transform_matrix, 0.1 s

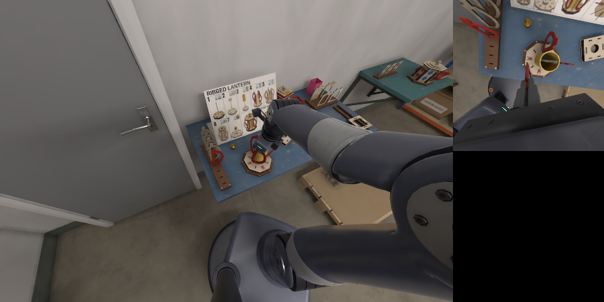R 369 168 226, 14 11 -98, 93 -35 9, 4. Base. Camera 6 178 717, 52 19 -83, 35 -94 0
matrix: 0.330 0.934 0.136 0.369 0.932 -0.345 0.109 0.168 0.149 0.091 -0.985 0.226; gripper: 0.004
base: 0.000 0.000 0.000

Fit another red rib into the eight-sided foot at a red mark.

matrix: 0.630 0.776 0.035 0.390 0.775 -0.631 0.022 0.124 0.039 0.013 -0.999 0.218; gripper: 0.000
